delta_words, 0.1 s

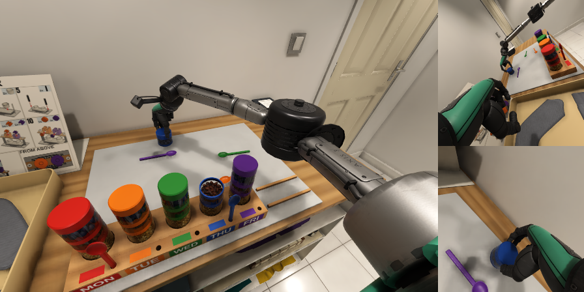R -193 371 548, -1 100 0, -61 0 79, 49, tips 15 15 124, 24 79 125, 6 79 125, -10 42 56, -22 42 51. L -528 228 163, 18 97 16, -69 24 -68, 16, tips 17 -25 106, 17 -68 108, 6 -43 74, -10 -40 66, -22 -39 59. Base. Head -23 31. Camera 439, 3 62 78, 100 -5 0

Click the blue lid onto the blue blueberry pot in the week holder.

R down 20 tipaway 0 close 15t506552479i497470492m499473490r500499500l500500500 L right 0 open 1i500500500m500500500r500500500l500500500 B500500500
